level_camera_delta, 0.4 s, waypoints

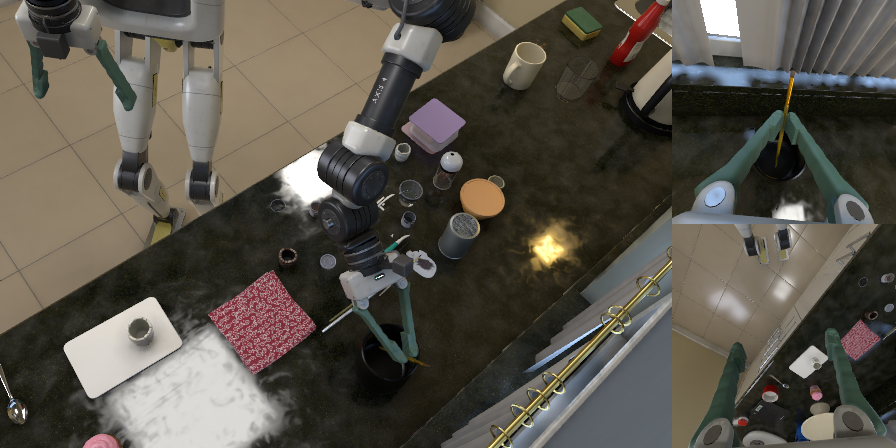R -317 733 652, 0 100 0, 100 0 -9, 124. L 220 915 307, 44 53 -73, -86 1 -51, 3. Camera 1065, 10 85 51, 99 -12 0

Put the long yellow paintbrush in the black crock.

R500500500 L499548501500500501497
